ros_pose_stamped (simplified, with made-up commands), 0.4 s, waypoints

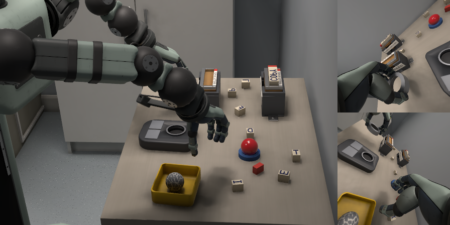R 570 -62 85, -2 1 -100, 27 96 0, 53, tips 12 6 104, 18 72 105, 3 72 105, -10 72 102. L 401 168 83, -1 0 -100, -78 -63 0, 50, tips 12 -6 104, 18 -69 105, 4 -70 105, -11 -64 101. Base. Camera 895 -974 716, -35 79 -50, 93 37 -6
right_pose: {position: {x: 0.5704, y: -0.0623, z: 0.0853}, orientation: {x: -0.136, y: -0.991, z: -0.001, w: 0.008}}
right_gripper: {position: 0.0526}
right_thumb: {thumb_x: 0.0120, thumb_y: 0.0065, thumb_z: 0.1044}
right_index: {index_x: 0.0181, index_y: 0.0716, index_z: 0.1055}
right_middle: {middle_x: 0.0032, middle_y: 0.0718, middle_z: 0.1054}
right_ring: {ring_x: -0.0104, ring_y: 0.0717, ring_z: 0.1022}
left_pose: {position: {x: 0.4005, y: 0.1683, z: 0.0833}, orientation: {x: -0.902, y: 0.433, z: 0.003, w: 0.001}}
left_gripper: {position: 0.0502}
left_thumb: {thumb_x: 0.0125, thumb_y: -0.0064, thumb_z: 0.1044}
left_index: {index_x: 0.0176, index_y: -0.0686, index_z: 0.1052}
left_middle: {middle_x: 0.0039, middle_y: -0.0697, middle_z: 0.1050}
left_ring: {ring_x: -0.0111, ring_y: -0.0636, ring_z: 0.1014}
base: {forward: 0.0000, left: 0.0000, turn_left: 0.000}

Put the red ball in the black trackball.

right_pose: {position: {x: 0.6435, y: 0.0469, z: 0.0724}, orientation: {x: -0.350, y: -0.937, z: 0.002, w: 0.005}}
right_gripper: {position: 0.0537}
right_thumb: {thumb_x: 0.0121, thumb_y: 0.0056, thumb_z: 0.1044}
right_ring: {ring_x: -0.0103, ring_y: 0.0729, ring_z: 0.1022}
left_pose: {position: {x: 0.4003, y: 0.1694, z: 0.0835}, orientation: {x: -0.902, y: 0.433, z: 0.003, w: 0.001}}
left_gripper: {position: 0.0351}
left_thumb: {thumb_x: 0.0123, thumb_y: -0.0254, thumb_z: 0.1024}
left_index: {index_x: 0.0170, index_y: -0.0588, index_z: 0.1042}
left_middle: {middle_x: 0.0045, middle_y: -0.0637, middle_z: 0.1040}
left_ring: {ring_x: -0.0104, ring_y: -0.0617, ring_z: 0.1015}
